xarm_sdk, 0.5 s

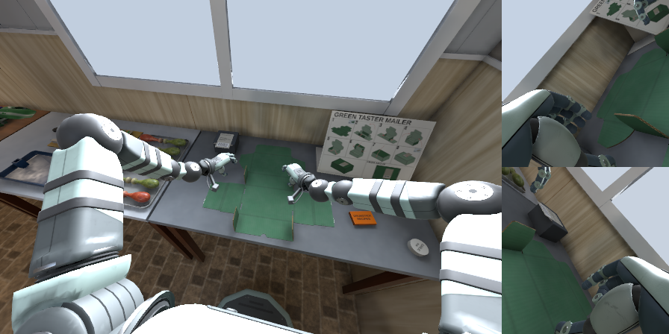R 596 -36 121, 35 22 -91, 77 49 41, 32, tips 13 9 104, 12 70 105, 5 37 62, -8 34 56. L 592 205 125, 38 -20 -90, -81 41 -43, 49, tips 13 -8 104, 18 -70 106, 4 -70 105, -10 -70 102. Base. Camera 132 17 698, 64 13 -76, 21 -98 0
right.set_servo_cartesian([595.9, -36.3, 121.4, 155.6, 0.3, 122.3])
right.set_gripper_position(336)
right.move_thumb(13.1, 8.8, 104.3)
right.move_index(12.2, 69.8, 105.1)
right.move_middle(5.3, 36.6, 62.1)
right.move_ring(-8.3, 33.7, 55.6)
left.set_servo_cartesian([591.7, 205.1, 125.0, -154.8, -0.2, -117.1])
left.set_gripper_position(515)
left.move_thumb(12.9, -8.5, 104.2)
left.move_index(17.6, -70.0, 105.6)
left.move_middle(3.5, -69.8, 105.3)
left.move_ring(-10.4, -70.5, 102.2)
base.move(0.0, 0.0, 0.0)

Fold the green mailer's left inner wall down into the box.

right.set_servo_cartesian([547.1, -12.6, 67.4, 155.7, 0.2, 122.4])
right.set_gripper_position(340)
right.move_thumb(12.9, 8.9, 104.3)
right.move_middle(5.3, 36.6, 62.0)
right.move_ring(-8.4, 33.6, 55.1)
left.set_servo_cartesian([531.7, 294.5, 81.2, -154.9, -0.2, -117.2])
left.set_gripper_position(516)
left.move_thumb(12.8, -8.4, 104.2)
left.move_index(17.6, -70.2, 105.6)
left.move_middle(3.5, -69.9, 105.3)
left.move_ring(-10.4, -70.3, 102.2)
